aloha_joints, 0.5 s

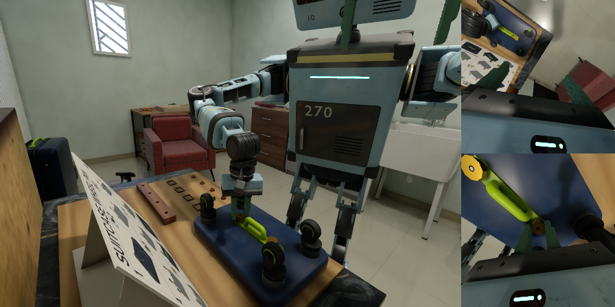R joints 93 33 -99 98 -106 75 27, 457 -148 77, -1 0 -100, 66 -76 0, 25. L joints 130 22 -76 79 107 -115 63, 484 117 513, 0 0 -100, 0 100 0, 110. Torso joints 469. Base. Camera 927 124 439, -79 -53 -31, -56 83 3
[2.272, 0.383, -1.328, 1.374, 1.871, -2.001, 1.103, 1.00, 1.618, 0.581, -1.734, 1.712, -1.842, 1.304, 0.471, 0.23, 0.469, 0.000, 0.000, 0.000]

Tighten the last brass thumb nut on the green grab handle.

[2.272, 0.384, -1.328, 1.373, 1.871, -2.001, 1.103, 1.00, 1.654, 0.575, -1.780, 1.714, -1.828, 1.278, -0.039, 0.36, 0.469, 0.000, 0.000, 0.000]
